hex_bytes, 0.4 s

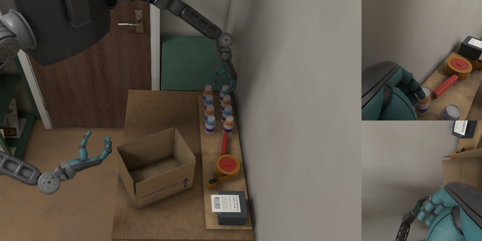R -244 1014 785, 23 -45 86, 89 47 0, 53, tips 15 13 124, 21 81 126, 4 81 125, -12 81 122. L 242 1193 1239, -44 81 -39, -78 -14 61, 55, tips 15 -12 124, 21 -82 125, 4 -82 125, -12 -83 121. Base. Camera 1398, 3 76 65, 100 -5 0

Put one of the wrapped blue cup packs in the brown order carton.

8008008008008008007318008008008008008008008008008008008002A28F77988BC2A3A2B6B6800800800800800800800800800800800800800800800
